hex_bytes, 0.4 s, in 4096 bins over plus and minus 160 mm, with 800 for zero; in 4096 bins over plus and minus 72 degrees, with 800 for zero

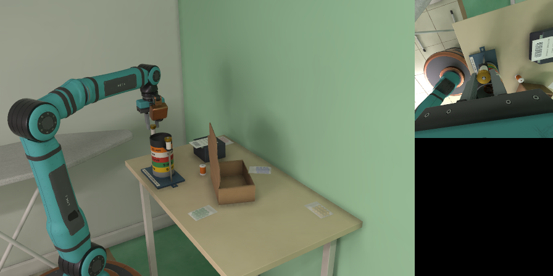R -256 661 1639, 0 100 0, 88 0 48, 29. Camera 870, -1 41 91, 100 3 0

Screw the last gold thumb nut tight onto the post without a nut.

8008078027FD800C22D62
